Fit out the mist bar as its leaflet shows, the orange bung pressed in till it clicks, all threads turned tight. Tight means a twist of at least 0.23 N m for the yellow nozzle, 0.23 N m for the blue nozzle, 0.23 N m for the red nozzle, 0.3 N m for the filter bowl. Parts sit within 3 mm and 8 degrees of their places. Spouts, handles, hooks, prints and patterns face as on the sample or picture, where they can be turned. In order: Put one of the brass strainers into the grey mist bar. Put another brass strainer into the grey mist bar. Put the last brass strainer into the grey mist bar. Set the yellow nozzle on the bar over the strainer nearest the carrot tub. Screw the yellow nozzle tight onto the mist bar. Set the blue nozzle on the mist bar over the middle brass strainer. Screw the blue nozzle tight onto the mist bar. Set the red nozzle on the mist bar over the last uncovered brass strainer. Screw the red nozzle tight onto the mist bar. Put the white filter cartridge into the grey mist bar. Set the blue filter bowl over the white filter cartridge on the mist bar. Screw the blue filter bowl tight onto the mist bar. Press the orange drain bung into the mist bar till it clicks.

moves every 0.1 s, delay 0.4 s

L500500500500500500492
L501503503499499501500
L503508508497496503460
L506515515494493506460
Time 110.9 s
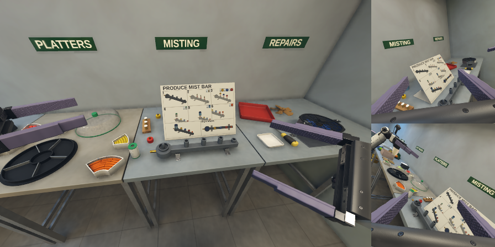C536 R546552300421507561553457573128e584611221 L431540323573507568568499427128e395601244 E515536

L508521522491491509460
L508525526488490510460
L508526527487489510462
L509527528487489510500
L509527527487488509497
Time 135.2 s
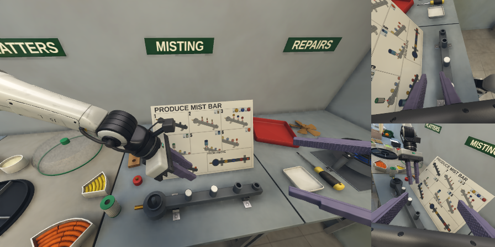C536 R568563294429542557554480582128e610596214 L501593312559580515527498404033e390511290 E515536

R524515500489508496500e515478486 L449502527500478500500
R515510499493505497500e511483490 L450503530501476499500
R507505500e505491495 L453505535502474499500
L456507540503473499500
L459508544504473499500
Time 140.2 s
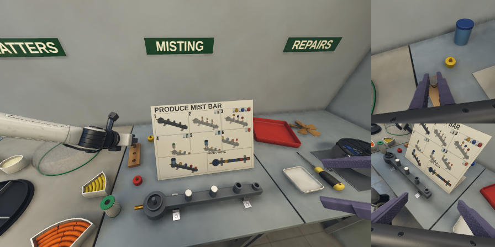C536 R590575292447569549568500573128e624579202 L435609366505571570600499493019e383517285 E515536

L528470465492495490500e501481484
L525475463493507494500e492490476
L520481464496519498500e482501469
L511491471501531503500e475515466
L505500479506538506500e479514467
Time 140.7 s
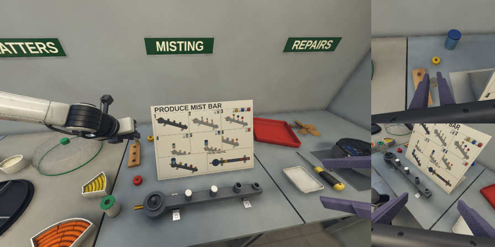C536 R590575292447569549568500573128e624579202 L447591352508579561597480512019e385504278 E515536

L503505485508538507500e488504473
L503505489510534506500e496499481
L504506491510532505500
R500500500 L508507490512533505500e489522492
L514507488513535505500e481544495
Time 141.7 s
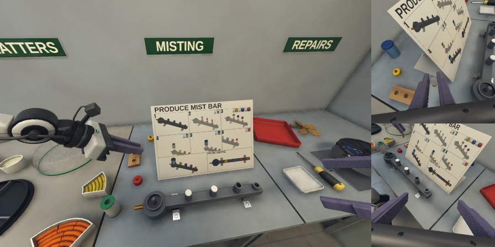C536 R590575292447569550568500573128e624579202 L460588330556573540555503417019e370514255 E515536

L551492487501505499500
L553492486499503499500
L553493486498501499500
L552493486497499499500
L552493486497498499500
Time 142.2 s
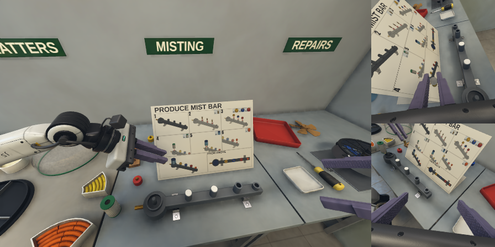C536 R590575292447569549568500573128e624579202 L486587320567569526522515404019e372551270 E515536

L552494486497497499500
L552495487496497499500
L551497487495496499500
L551499487495495499500
L549504487496495499500
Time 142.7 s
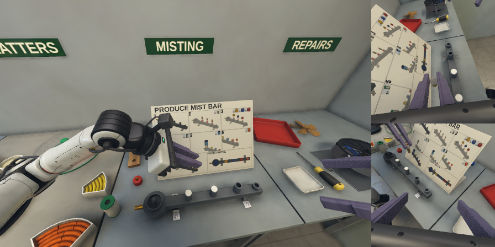C536 R590576292447569549568500573128e624579202 L517583312568569524523510403019e407576298 E515536

L544510489496495499500
L532513492497496499500
L517513496
L506510498499499499500
L501505500
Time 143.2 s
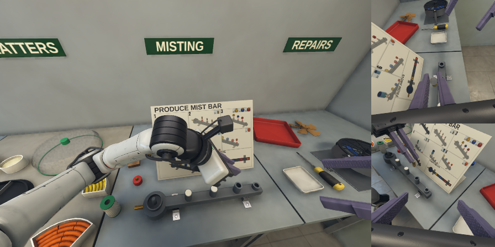C536 R590576292447569549568500573128e624579202 L542584306567571523531503405019e434578305 E515536

hold
hold
hold
L500505499
L500510499
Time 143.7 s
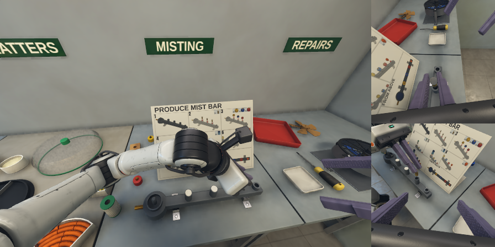C536 R590576292447569550568500573128e624579202 L549589304567571524534500406019e442581304 E515536

L500513500
L500515500
L500516500
L500515500
L500514500
L500511500
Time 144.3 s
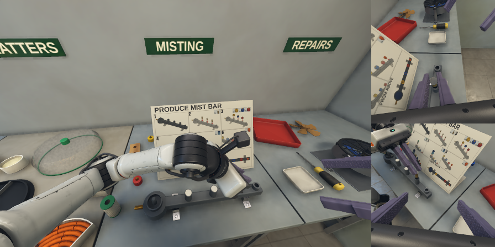C536 R590576292447569549568500573128e624579202 L549593304567571524534500406019e440584302 E515536

L500506500
L500502500
hold
hold
L500500500500500500511
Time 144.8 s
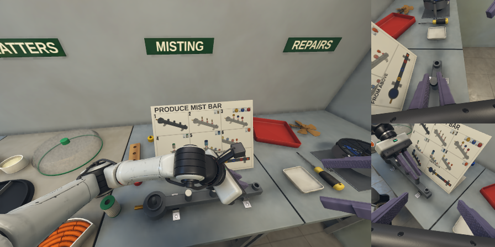C536 R590576292447569549568500573128e624579202 L549600304567571524534500406019e438587300 E515536

hold
hold
hold
hold
hold
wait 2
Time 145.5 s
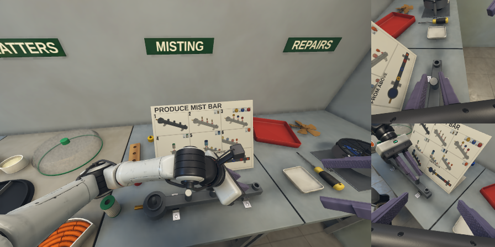C536 R590576292447569550568500573128e624579202 L549601304567571524534500406030e438587300 E515536

L497494500500500501500
L492487500499498502505
L478483500497495504500
L462483501496492506510
L450486502494490508500
L444490504494489509514
L442494506494489509500e467480506
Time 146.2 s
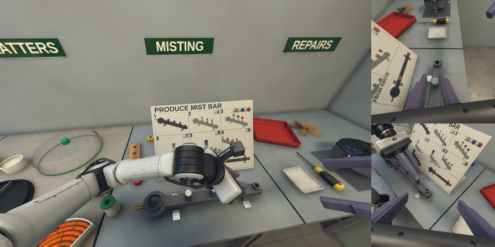C536 R590576292447569549568500573128e624579202 L547598304565572524535500406030e438585301 E515536

L442497508494490509503e458475505
L442499511494491508500e451472500
L442501513494492507503e447473492
L443503515495494507500e447479483
L445505517496495506500
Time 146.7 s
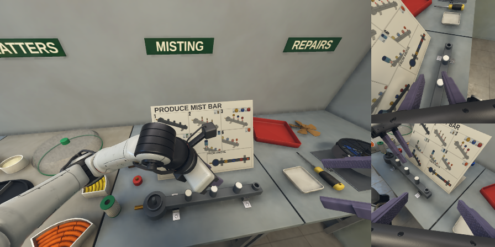C536 R590576292447569550568500573128e624579202 L518591306549583527553497415047e422575305 E515536

L447508520496496505500
L448509523497497505503
L450510525497498505500
L452512527498498505500
L453513530498499504500
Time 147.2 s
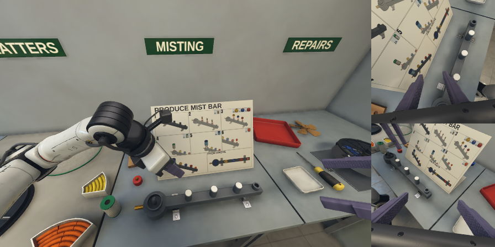C536 R590576292447569550568500573128e624579202 L488593314536590525563496423050e394564295 E515536

L455513532498500504500
L458513535498500505500
L462513538498499505500
L466514542498499506500
L472513546497499506500
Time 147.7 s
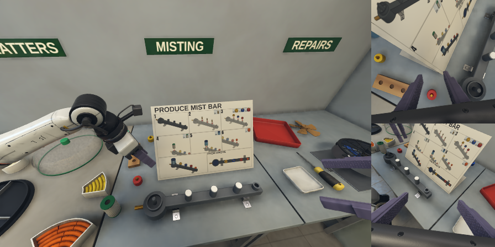C536 R590576292447569550568500573128e624579202 L464598328528593521566497425053e380557282 E515536

L483511550496498507500
L493509552495496509500
L505506551494493509500
L514504549493490509500
L519504542493487508500
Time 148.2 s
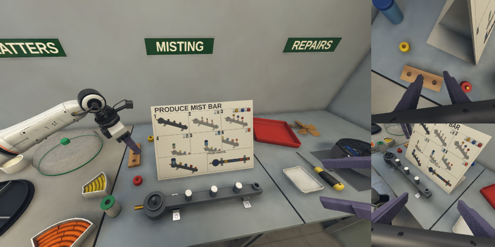C536 R590576292447569550568500573128e624579202 L444605350520597516566499425053e382558285 E515536

L522505535494484506500
L517506524496484505500
L511507513498486503500
L505505505500491502500
L502502502501496501500
